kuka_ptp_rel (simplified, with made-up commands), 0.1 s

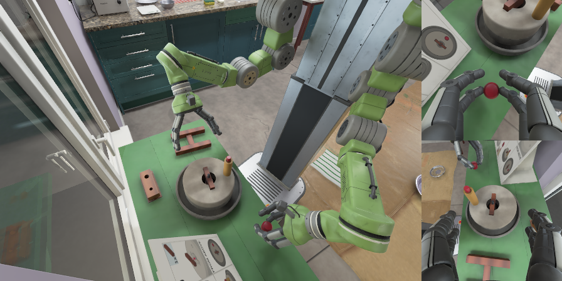R joints 11 -19 83 55 100 -143 79, 509 -114 198, 15 63 -77, 97 -24 -1, 126, tips 19 -72 147, 18 73 147, -18 73 146, -18 -73 146. L joints 20 -27 85 45 78 -122 51, 507 199 87, 23 -53 -81, -92 -38 -1, 24, tips 18 20 147, 18 -20 147, -18 -22 147, -18 21 147. Torso joints 685. Base. Camera 749 223 672, -43 -48 -76, -76 65 1

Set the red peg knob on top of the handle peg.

R: PTP_REL {A1 1.96, A2 0.94, A3 -2.04, A4 0.90, A5 -0.39, A6 0.90, A7 -1.04}
R: SET_thumb({thumb_x 0.0, thumb_y 1.5, thumb_z 0.0})
L: PTP_REL {A1 -2.34, A2 -1.01, A3 1.81, A4 0.66, A5 1.21, A6 -1.84, A7 1.91}
L: GRIP(24.9)
SET_torso({t1 3.0})
